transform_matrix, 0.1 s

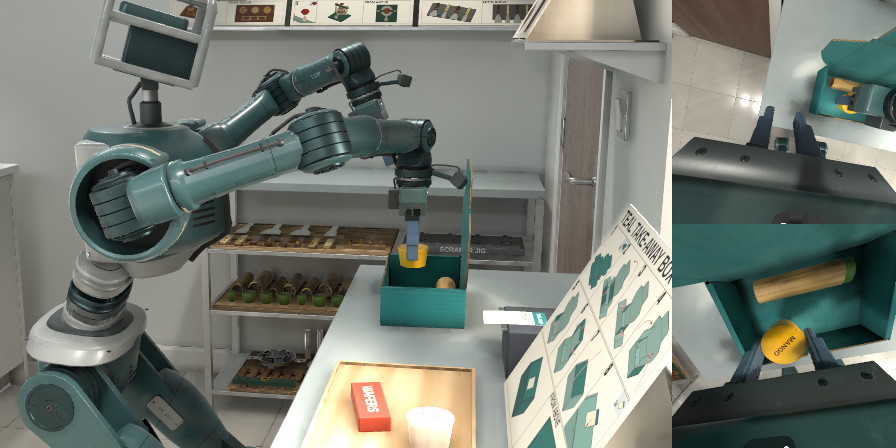R 493 47 95, 1 -2 -100, -6 -100 1, 55. L 448 235 239, 38 -3 -93, -7 -100 1, 28. Base. Camera 447 -1511 476, -6 98 -21, 100 6 0
right matrix: 0.998 -0.059 0.009 0.493 -0.059 -0.998 -0.015 0.047 0.010 0.015 -1.000 0.095; gripper: 0.055
left matrix: 0.923 -0.067 0.378 0.448 -0.059 -0.998 -0.032 0.235 0.379 0.007 -0.925 0.239; gripper: 0.028
base: 0.000 0.000 0.000

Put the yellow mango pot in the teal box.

right matrix: 0.998 -0.060 0.008 0.494 -0.059 -0.998 -0.015 0.047 0.009 0.014 -1.000 0.059; gripper: 0.053
left matrix: 0.923 -0.067 0.378 0.448 -0.059 -0.998 -0.032 0.235 0.379 0.007 -0.925 0.238
